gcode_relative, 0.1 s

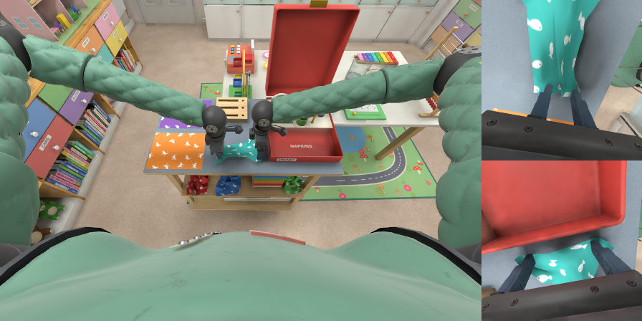R 580 -79 773, 0 0 -100, -100 1 0, 95. L 542 89 787, 0 0 -100, -100 1 0, 32. Base. Head 0 60. Camera 129 0 1456, 49 0 -87, 0 -100 0

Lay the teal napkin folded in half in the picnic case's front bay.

T1 G91 G1 X0.0 Y0.0 Z0.0 A0.0 B0.0 C0.0 S95.9
T2 G91 G1 X0.3 Y0.4 Z-4.0
